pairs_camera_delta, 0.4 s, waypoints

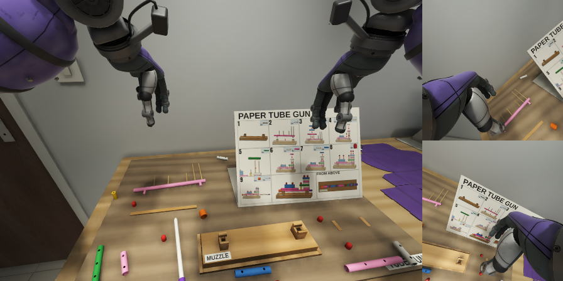R 247 -34 347, -5 98 17, 12 -17 98, 59, tips 15 9 124, 24 81 126, 6 85 125, -10 41 66. L -122 -62 371, 0 86 50, -5 50 -86, 60, tips 15 -9 124, 24 -81 126, 6 -85 125, -10 -40 66. Base. Head 7 30. Camera 455, 0 -86 -50

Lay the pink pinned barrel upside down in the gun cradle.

R: position x=-6 y=+11 z=+8 rotation rx=-9.6 ry=-0.6 rz=+0.9 grip=-30 thumb thumb_x=+0 thumb_y=+15 thumb_z=+0 index index_x=+0 index_y=-13 index_z=+0 middle middle_x=+0 middle_y=-17 middle_z=+0 ring ring_x=+0 ring_y=+0 ring_z=+0 | L: position x=-37 y=+118 z=+119 rotation rx=-0.2 ry=-7.1 rz=-4.3 grip=-30 thumb thumb_x=+0 thumb_y=-15 thumb_z=+0 index index_x=+0 index_y=+14 index_z=+0 middle middle_x=+0 middle_y=+16 middle_z=+0 ring ring_x=+0 ring_y=+0 ring_z=+1 | base forward=+0 left=+0 turn_left=+0.0
